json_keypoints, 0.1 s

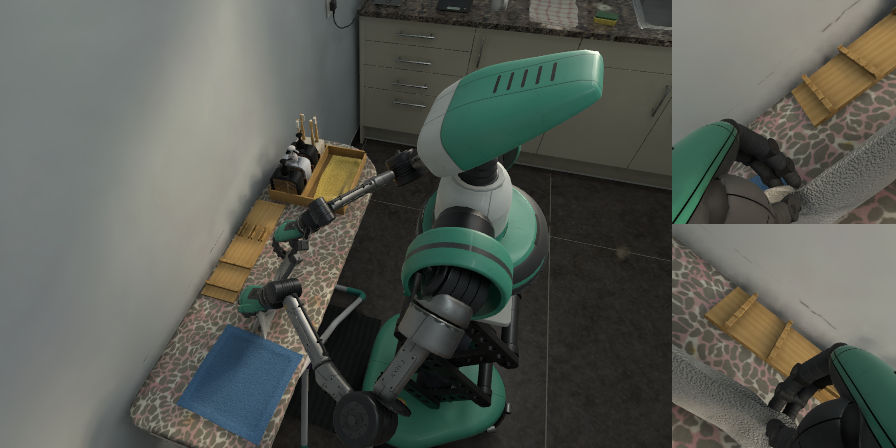R 485 9 874, 3 5 -100, 100 4 3, 4, tips 17 41 122, 23 60 125, 7 60 124, -10 43 56, -22 41 51. L 489 198 873, 2 -4 -100, -100 7 -2, 2, tips 17 -43 122, 24 -60 125, 7 -59 124, -10 -42 56, -22 -42 51. Base. Camera 78 674 1903, 23 -61 -76, -95 -30 -5
{"right": {"points": [481.7, 2.3, 993.5, 473.1, 8.3, 873.3, 496.9, 9.2, 874.0], "thumb": [17.1, 41.2, 122.0], "index": [22.8, 60.4, 125.0], "middle": [6.8, 59.8, 124.2], "ring": [-10.1, 42.7, 55.9], "little": [-21.7, 41.4, 50.8]}, "left": {"points": [486.8, 202.9, 992.9, 478.1, 198.7, 872.8, 500.2, 197.2, 873.3], "thumb": [16.8, -42.5, 121.9], "index": [24.4, -60.4, 124.9], "middle": [6.9, -58.9, 124.4], "ring": [-9.9, -42.4, 56.1], "little": [-21.8, -41.8, 50.6]}, "base": [0.0, 0.0, 0.000]}

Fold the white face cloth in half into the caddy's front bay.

{"right": {"points": [476.5, -1.2, 1015.2, 475.0, 4.8, 895.0, 494.9, 5.5, 896.4], "thumb": [17.3, 56.1, 116.0], "index": [21.4, 49.4, 121.0], "middle": [6.1, 51.1, 120.1], "ring": [-10.6, 42.3, 56.3], "little": [-21.2, 41.2, 51.0]}, "left": {"points": [481.9, 201.1, 1015.1, 479.6, 196.8, 894.7, 499.5, 195.5, 896.1], "thumb": [17.6, -56.2, 116.4], "index": [22.3, -49.7, 120.9], "middle": [6.0, -49.7, 120.2], "ring": [-10.3, -42.1, 56.3], "little": [-21.4, -41.9, 50.5]}}
